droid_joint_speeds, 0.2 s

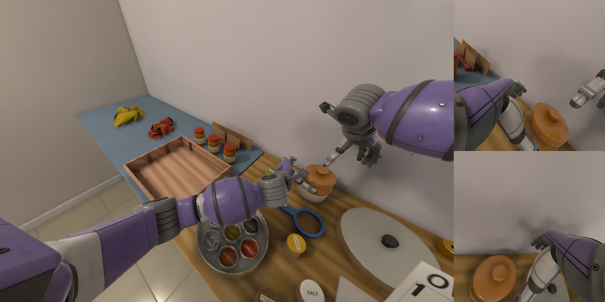R joints 125 31 -106 82 67 -92 109, 613 -203 997, -3 3 -100, 54 -84 -4, 96, tips 18 -18 120, 21 111 121, 4 112 122, -13 112 119. L joints 64 14 -61 92 -8 -52 126, 601 -107 915, 41 -77 -50, -88 -47 0, 96, tips 15 24 116, 21 -118 117, 4 -118 118, -13 -119 114. Torso joints 437. Base. Head 20 40. Camera 164 29 1330, 72 26 -64, 34 -94 0

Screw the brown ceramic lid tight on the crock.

[0.27, 0.32, 0.05, 0.35, 0.11, -0.19, -0.10, 0.00, 0.000, 0.000, 0.000, 0.000, 0.000, 0.000, 0.000, 0.000, 0.000, 0.000, 0.000, 0.000, 0.09, 0.36, 0.10, 0.67, 0.36, -0.39, -0.15, 0.00, 0.000, 0.000, 0.000, 0.000, 0.000, 0.000, 0.000, 0.000, 0.000, 0.000, 0.000, 0.000, 0.001, 0.000, 0.000, 0.00, 0.00, 0.00]
